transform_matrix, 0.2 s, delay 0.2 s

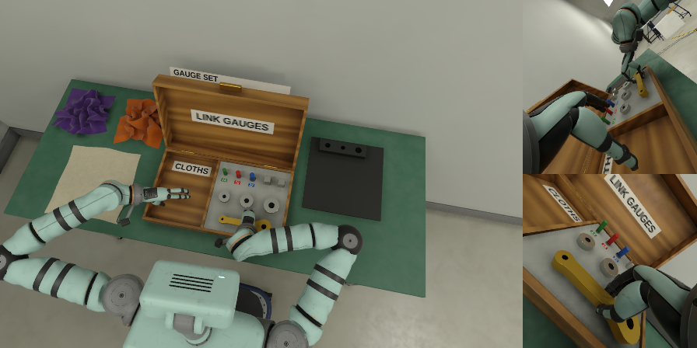R 413 -28 67, 0 -1 -100, 100 8 0, 16, tips 12 24 104, 17 52 105, 4 52 106. L 415 221 133, 17 -33 -93, -43 82 -38, 81, tips 13 10 103, 18 -89 104, 3 -90 105. Base. Camera 212 -129 1107, 35 9 -93, 25 -97 0
right matrix: -0.080 0.997 0.003 0.413 0.997 0.080 -0.012 -0.028 -0.012 0.002 -1.000 0.067; gripper: 0.016; thumb: 0.012 0.024 0.104; index: 0.017 0.052 0.105; middle: 0.004 0.052 0.106
left matrix: -0.886 -0.429 0.175 0.415 -0.464 0.821 -0.333 0.221 0.000 -0.376 -0.926 0.133; gripper: 0.081; thumb: 0.013 0.010 0.103; index: 0.018 -0.089 0.104; middle: 0.003 -0.090 0.105
base: 0.000 0.000 0.000

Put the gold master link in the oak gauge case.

right matrix: -0.081 0.997 0.003 0.413 0.997 0.081 -0.011 -0.028 -0.011 0.002 -1.000 0.066; gripper: 0.001; thumb: 0.013 0.043 0.098; index: 0.017 0.042 0.102; middle: 0.005 0.044 0.102
left matrix: -0.886 -0.429 0.176 0.416 -0.464 0.821 -0.333 0.221 -0.001 -0.377 -0.926 0.133
